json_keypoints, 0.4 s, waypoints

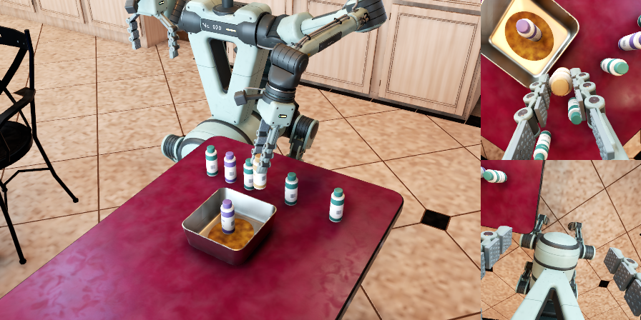R 479 45 1044, 0 0 -100, 0 -100 0, 116. L 589 432 899, 19 -17 -97, -64 -76 0, 28. Camera 1372 899 1519, -69 -46 -56, -54 84 -2
{"right": {"points": [478.8, 45.4, 1164.0, 478.9, 113.4, 1044.0, 478.9, -22.6, 1044.0]}, "left": {"points": [566.4, 452.6, 1014.8, 574.0, 414.1, 898.9, 604.9, 450.8, 898.7]}}

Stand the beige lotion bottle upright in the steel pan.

{"right": {"points": [479.0, 45.3, 1163.9, 479.0, 113.4, 1044.0, 479.0, -22.6, 1043.9]}, "left": {"points": [622.8, 454.6, 1014.6, 644.6, 423.5, 898.8, 659.4, 463.6, 898.7]}}
